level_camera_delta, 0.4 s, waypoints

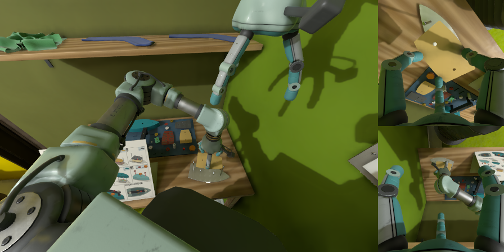R 114 124 244, 0 100 0, -91 0 42, 142, tips 0 -82 147, 71 41 147, -71 41 147. L 90 531 326, 0 100 0, -25 -1 -97, 77, tips 0 51 147, 37 -26 146, -34 -26 146. Base. Camera 680, -1 70 71, 100 1 0

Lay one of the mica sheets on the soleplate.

R499500500 L499573502499502499485t500477496i479516493m518516494 B500500500
